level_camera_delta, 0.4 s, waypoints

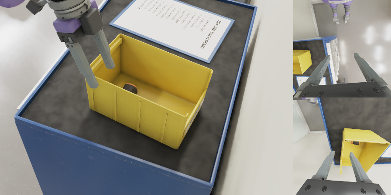R -60 483 474, 31 94 -14, 47 -2 88, 50. L -384 357 559, 0 100 0, -94 0 34, 80. Camera 1591, 5 76 65, 100 -6 0

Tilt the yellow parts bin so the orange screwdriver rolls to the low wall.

R500545500500500500500 L500500500
